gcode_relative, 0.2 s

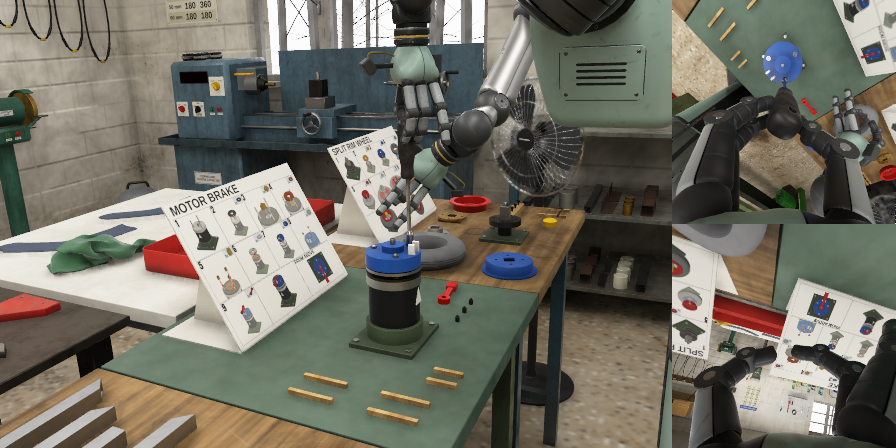R 503 -258 202, 76 -3 -65, -21 93 -29, 15, tips 0 -17 129, 23 103 129, 0 15 131, -23 102 130. L 369 -41 377, 0 3 -100, 74 -67 -2, 19, tips 0 18 145, 23 -18 146, 0 -18 146, -23 -78 145. Base. Camera -50 987 543, 47 -84 -28, -88 -48 -5

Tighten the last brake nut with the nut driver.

T1 G91 G1 X-0.3 Y0.0 Z0.2 A0.0 B0.0 C0.0 S14.4
T2 G91 G1 X-2.2 Y2.0 Z-0.1 A0.0 B0.1 C-15.0 S4.1
